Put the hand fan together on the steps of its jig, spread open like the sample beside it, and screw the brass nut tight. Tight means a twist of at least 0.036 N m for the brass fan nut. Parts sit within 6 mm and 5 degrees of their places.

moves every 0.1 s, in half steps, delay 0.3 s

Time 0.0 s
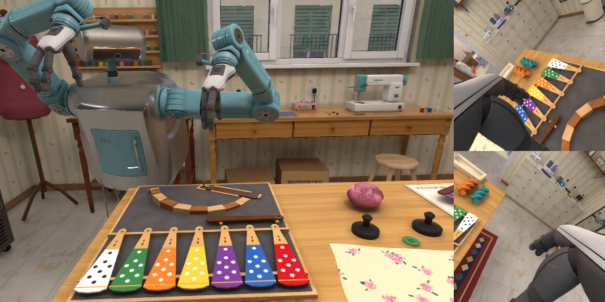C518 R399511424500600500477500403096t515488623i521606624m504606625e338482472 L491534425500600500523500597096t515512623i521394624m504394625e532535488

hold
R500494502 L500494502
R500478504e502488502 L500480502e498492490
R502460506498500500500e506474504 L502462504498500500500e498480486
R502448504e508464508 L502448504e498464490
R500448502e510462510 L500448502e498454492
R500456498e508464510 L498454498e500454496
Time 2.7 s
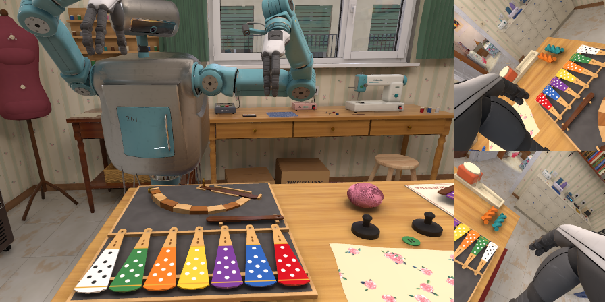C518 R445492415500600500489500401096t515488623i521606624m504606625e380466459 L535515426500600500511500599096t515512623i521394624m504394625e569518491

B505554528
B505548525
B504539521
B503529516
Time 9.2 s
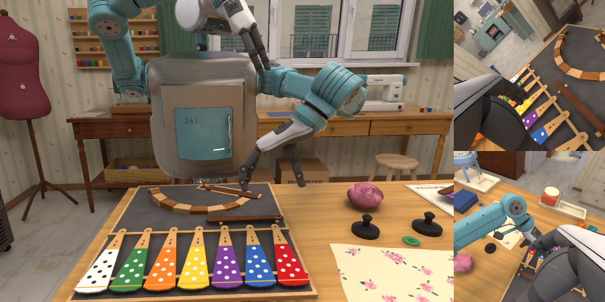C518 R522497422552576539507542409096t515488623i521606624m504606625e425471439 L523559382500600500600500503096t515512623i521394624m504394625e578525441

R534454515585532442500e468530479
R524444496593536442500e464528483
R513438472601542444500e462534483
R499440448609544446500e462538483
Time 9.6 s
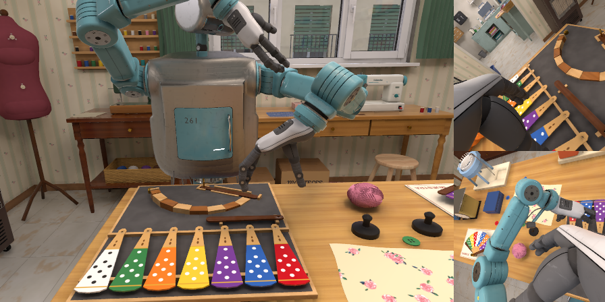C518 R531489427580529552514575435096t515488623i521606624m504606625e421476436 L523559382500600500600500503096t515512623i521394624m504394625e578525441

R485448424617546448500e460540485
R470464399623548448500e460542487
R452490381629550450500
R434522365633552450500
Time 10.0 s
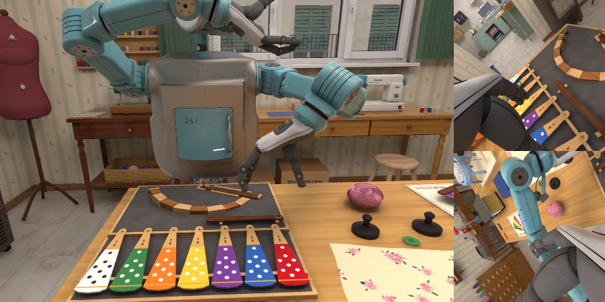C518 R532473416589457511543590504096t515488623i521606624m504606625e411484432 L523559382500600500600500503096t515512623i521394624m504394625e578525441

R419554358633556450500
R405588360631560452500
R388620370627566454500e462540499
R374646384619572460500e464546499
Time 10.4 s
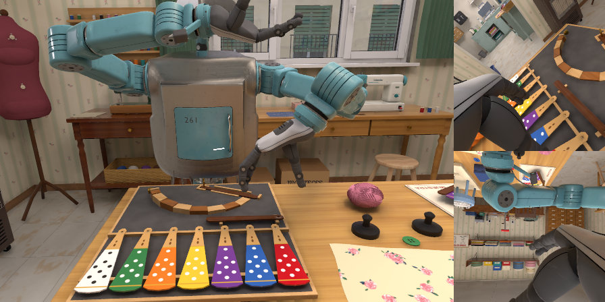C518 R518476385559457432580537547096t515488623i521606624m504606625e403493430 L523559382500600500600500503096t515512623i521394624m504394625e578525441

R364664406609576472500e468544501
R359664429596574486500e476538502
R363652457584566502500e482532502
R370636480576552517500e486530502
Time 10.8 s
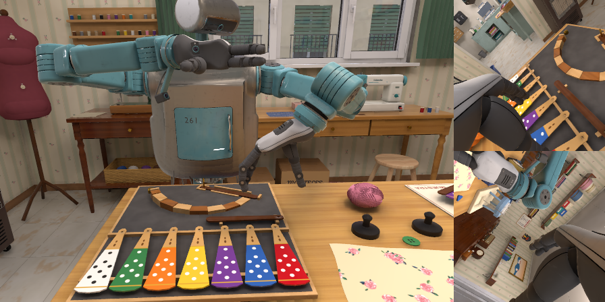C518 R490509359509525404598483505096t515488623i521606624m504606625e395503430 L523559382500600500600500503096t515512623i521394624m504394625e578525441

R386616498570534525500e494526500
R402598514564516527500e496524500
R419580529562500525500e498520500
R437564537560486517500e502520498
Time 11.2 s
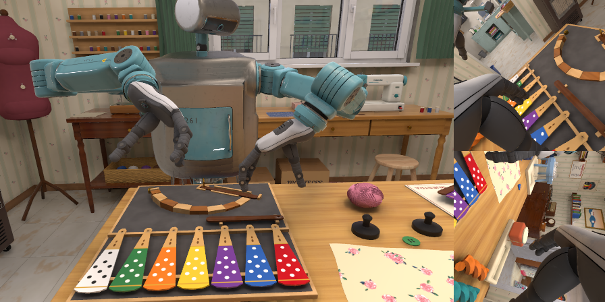C518 R461540354471571436592502461096t515488623i521606624m504606625e391510430 L523559382500600500600500503096t515512623i521394624m504394625e578525441

R453550541554478509500e502518498
R465538541548472501500e500518500
R475526542544468495500
R483516540538466489500
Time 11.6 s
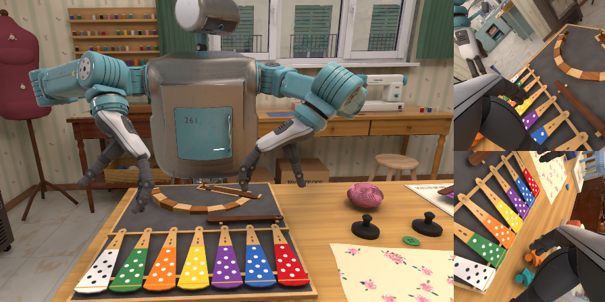C518 R446556363464587468592529475096t515488623i521606624m504606625e390514430 L523559382500600500600500503096t515512623i521394624m504394625e578525441

R489510538532468483500
R493506534526470480500
R495502528520472480500
R498496524516476480500e500504500
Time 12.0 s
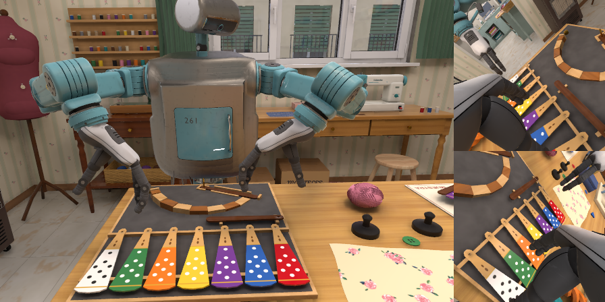C518 R443560372476596487597525507096t515488623i521606624m504606625e391518430 L523559382500600500600500503096t515512623i521394624m504394625e578525441

R498494520512480482500e500502500
R498494516510484484500e500504500
R500498512508486486500e502504500
R500498506504492490500
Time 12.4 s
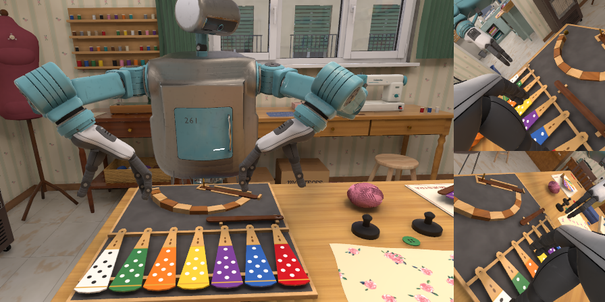C518 R442560378492600496596508527096t515488623i521606624m504606625e390520431 L523559382500600500600500503096t515512623i521394624m504394625e578525441

R500498504502496496500
hold
hold
R504508494500504500500t500501500i500499500m500499500 Lt500499500i500501500m500501500
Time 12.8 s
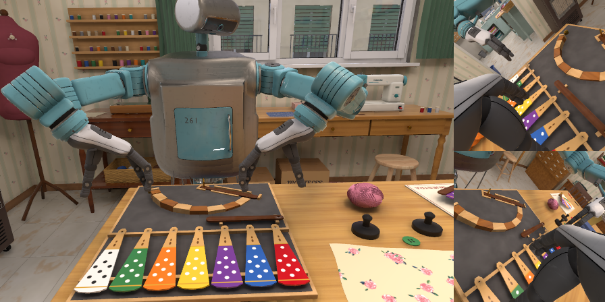C518 R443559380500600500594500533096t515488623i521606624m504606625e390520431 L523559382500600500600500503096t515512623i521394624m504394625e578525441

R510518490500508500500t500506501i500494501m500493500 Lt500494501i500506501m500507500
R518534484500514500500t500511501i500489501m500488500 Lt500489501i500511501m500512500
R524548478500520500500t500515501i500486501m500488500 Lt500485501i500514501m500512500
R528556475500522500500t500513500i500488500m500488500 Lt500487500i500512500m500512500
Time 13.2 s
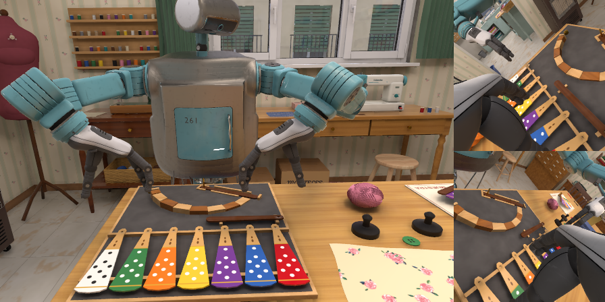C518 R444561379500600500595500531096t515490624i521603625m504604625e391521430 L523559382500600500600500503096t515510624i521397625m504396625e578525441

R531556473498524500500t500512500i500489500m500488500 Lt500488500i500511500m500512500
R529556473498524500500t500513500i500489500m500488500 Lt500488500i500511500m500512500
R526552474498522500500t500512500i500488500m500488500 Lt500488500i500512500m500512500
R520538480498516500500t500504500i500499500m500499500 Lt500496500i500501500m500501500
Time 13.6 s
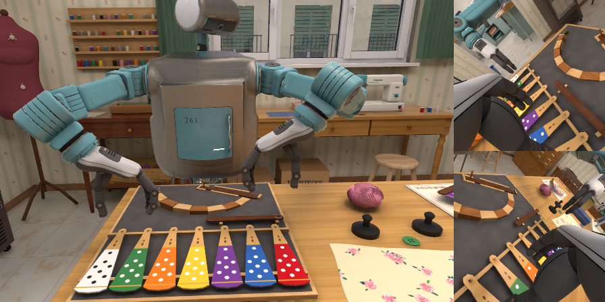C518 R449571375500600501598500518070t515505624i521589626m504590625e394525430 L523559382500600500600500503070t515495624i521411626m504410625e578525441

R514524488500510500500t501512498i500493499m500497499 Lt500488498i500506499m500503499
R506512494t500501500i500497500m500496500 Lt500499500i500503500m500504500
Rt500504500i500494500m500496500 Lt500496500i500506500m500504500
Rt500513498i500489498m500493499 Lt501487498i500511498m500507499
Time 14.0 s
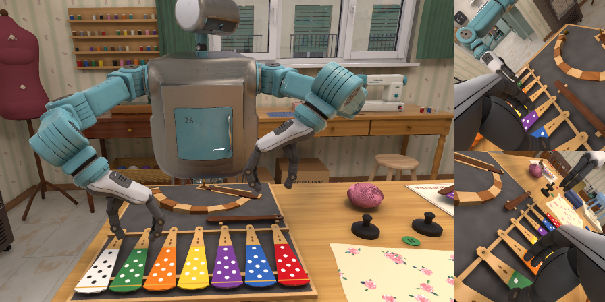C518 R454581370500600500600500504047t515517624i521579625m504581625e400530429 L523559382500600500600500503048t515483624i521421625m504420625e578525441

Rt499500500i500499500m500499500 Lt500499500i500501500m500501500
Rt500496500i500504500 Lt500504500i500497500
Rt500491501 Li500494501
R500504500
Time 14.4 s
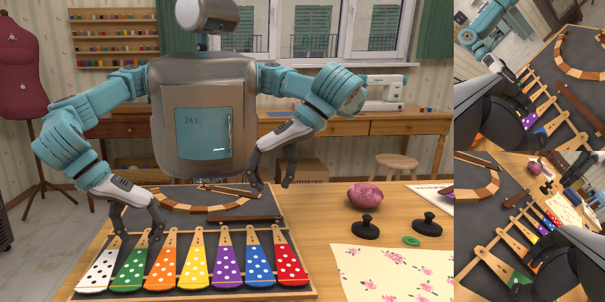C518 R454581370500600500600500503029t515527623i521569624m504574625e400531429 L523559382500600500600500503030t516473623i521431624m504426625e578525441

R500512500
R500522500
R500530500
R500532500
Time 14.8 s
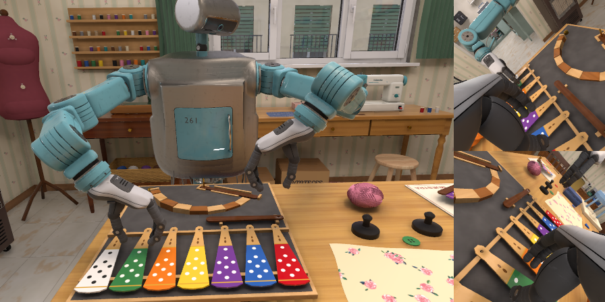C518 R454582370500600500600500503042t515518624i521575625m504575625e401531429 L523559382500600500600500503041t515481624i521425625m504425625e578525441

R500526500498502498500
R500518502
R500508502500500500500
R500504500
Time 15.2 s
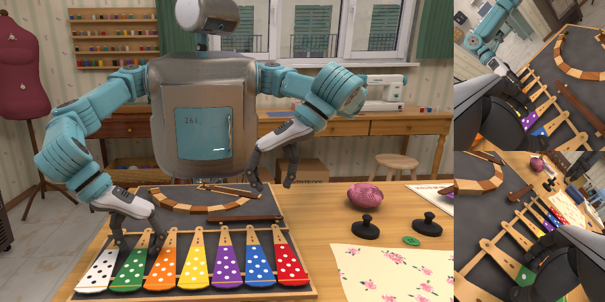C518 R454588369500600500600500503042t515518624i521576625m504575625e401534430 L523559382500600500600500503041t515481624i521425625m504425625e578525441

hold
hold
Rt500501500
Rt500505500i500496500m500495500
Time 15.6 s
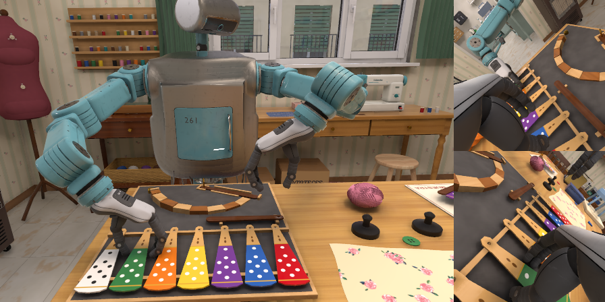C518 R454589370500600500600500503042t515518624i521576625m504575625e402535430 L523559382500600500600500503041t515481624i521425625m504425625e578525441

hold
Ri500496500m500495500
Rt500505500i500496500m500495500
Ri500496500m500495500
Rt500505500i500496500m500495500
Rt500506500i500496500m500495500
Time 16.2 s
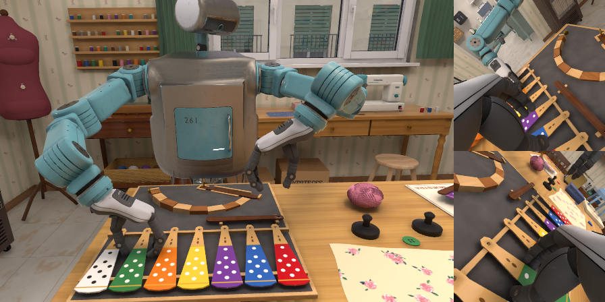C518 R454589369500600500600500503037t515519624i521572625m504570625e402535430 L523559382500600500600500503041t515481624i521425625m504425625e578525441

Ri500496500m500495500
Rt500502500i500496501m500501500
Ri500496500
Ri500495500
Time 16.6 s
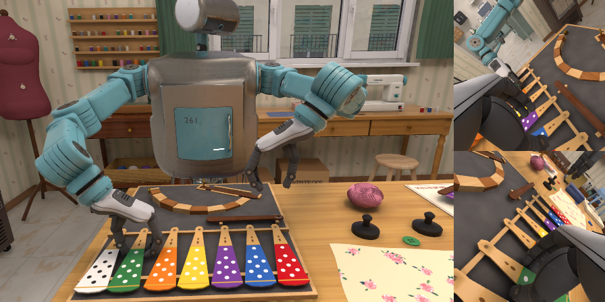C518 R454589369500600500600500503031t515520625i521567625m504565626e402534430 L523559383500600500600500503041t515481624i521425625m504425625e578525441

Ri500493499
Rt500504499i500498500m500499500
Rt500509498i500498499m500498499
Rt500513498i500496498m500497499
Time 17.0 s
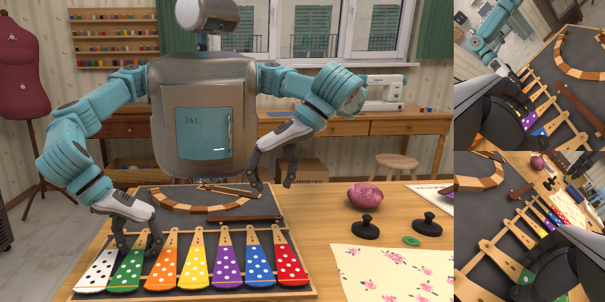C518 R454589369500600500600500503030t516519625i521563626m504567626e402534430 L523559383500600500600500503041t515481624i521425625m504425625e578525441

Rt501513498i500495498m500497499
Ri500494498
hold
Ri499494498
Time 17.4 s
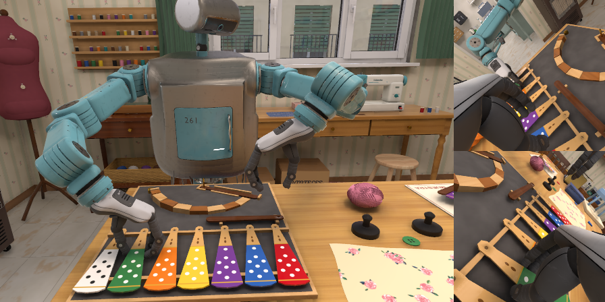C518 R454589369500600500600500503028t515521625i521562625m504566625e402535430 L523559382500600500600500503041t515481624i521425625m504425625e578525441

hold
hold
Rt501507499i500495499
hold
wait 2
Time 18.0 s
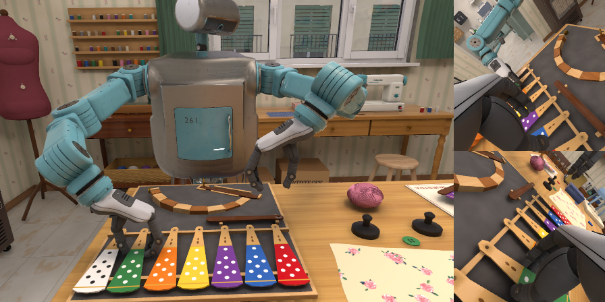C518 R454589369500600500600500503027t515521625i521562625m504565625e402534430 L523559382500600500600500503041t515481624i521425625m504425625e578525441

hold
Rt500506499i500497499
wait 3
R500492502e494490498
R500478500
R500466500
R500466500
R500478500
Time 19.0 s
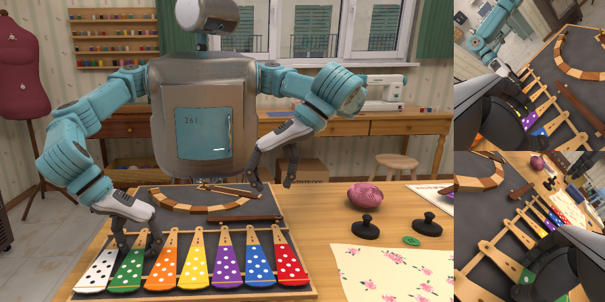C518 R454588370500600500600500503028t515521625i521562625m504565625e401533429 L523559382500600500600500503041t515481624i521425625m504425625e578525441

R500492500
hold
hold
R508500512500496500500
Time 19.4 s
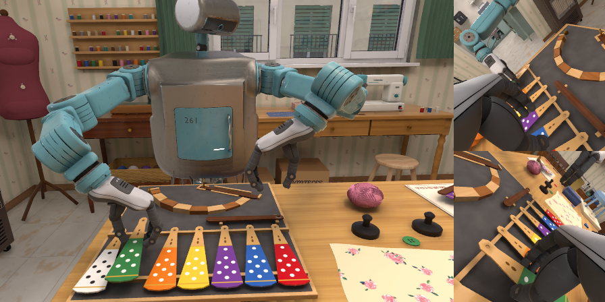C518 R454582370500600500600500503028t515521625i521562625m504565625e400531429 L523559382500600500600500503041t515481624i521425625m504425625e578525441

R518500526500490500500
R533498549498480500500
R547496569498472498500
R556496585498466498500e484506506
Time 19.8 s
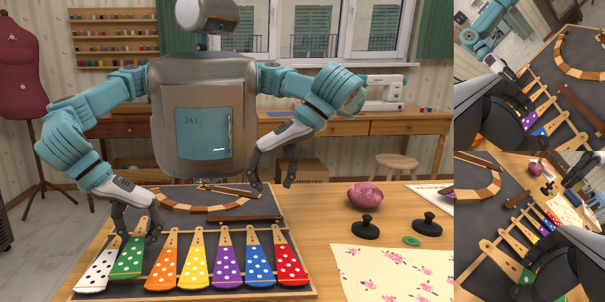C518 R456582372500600500600500506028t515521625i521562625m504565625e399531430 L523559382500600500600500503041t515481624i521425625m504425625e578525441

R560494591498464498500e492504504
R562494593498462498500e502506502
R564494595498462498500e514508498
R564496595498462498500e520508496
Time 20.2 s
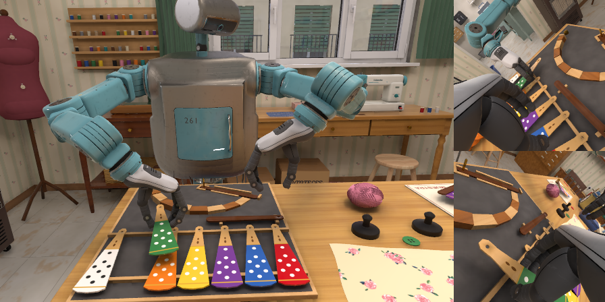C518 R467581389502600498596499529028t515521625i521562625m504565625e395533431 L523559382500600500600500503041t515481624i521425625m504425625e578525441

R564494595498462498500e528506493
R564494595498462498500e536506493
R562494591498462498500e544506491
R556496583498466498500e544504493
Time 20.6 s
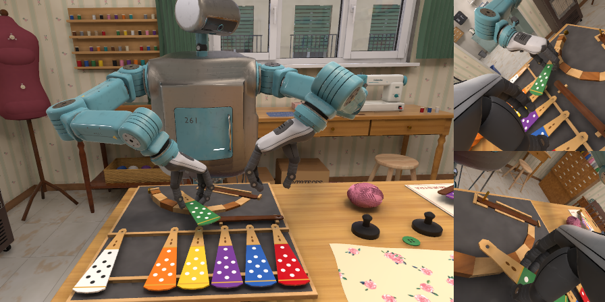C518 R481580409504600496584499555028t515521625i521562625m504565625e399534430 L523559382500600500600500503041t515481624i521425625m504425625e578525441

R549498573498472498500
R539500559500480500500
R531504549500488500500
R525504538500494498500
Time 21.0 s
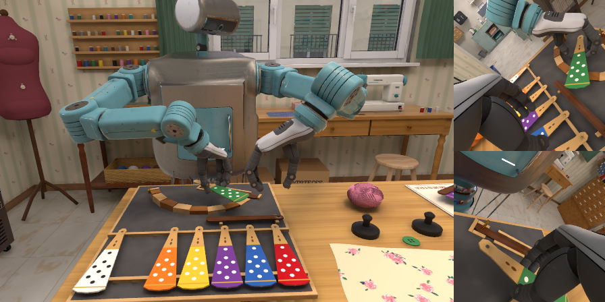C518 R493579427506600495567500574028t515521625i521562625m504565625e409535429 L523559382500600500600500503041t515481624i521425625m504425625e578525441

R519504528
R510502514
R504502504
hold
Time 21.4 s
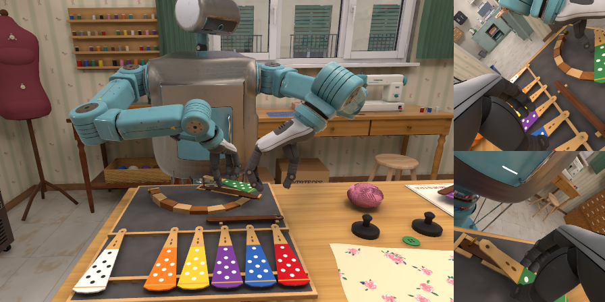C518 R499580436506600495563500578028t515521625i521562625m504565625e413537429 L523559382500600500600500503041t515481624i521425625m504425625e578525441

hold
R494500502500500502500
R488502506500498502500
R486504510
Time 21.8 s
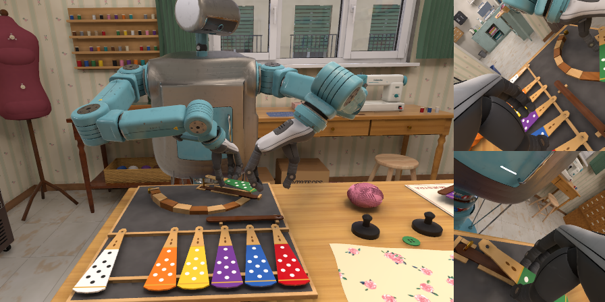C518 R499580437507600495563500578028t515521625i521562625m504565625e414537429 L523559382500600500600500503041t515481624i521425625m504425625e578525441

R484506510
R486506508500500502500
R490504506
R496504504
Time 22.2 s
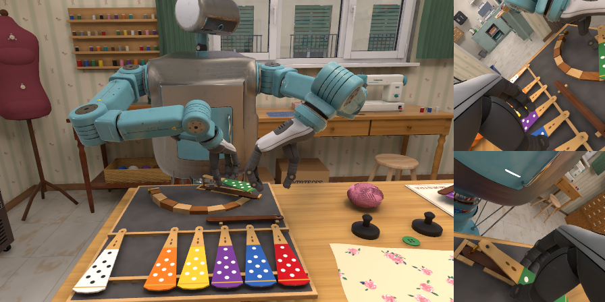C518 R496581438506600495562500578028t515521625i521562625m504565625e411537429 L523559382500600500600500503041t515481624i521425625m504425625e578525441

hold
R500506500
R500508500
R500508500
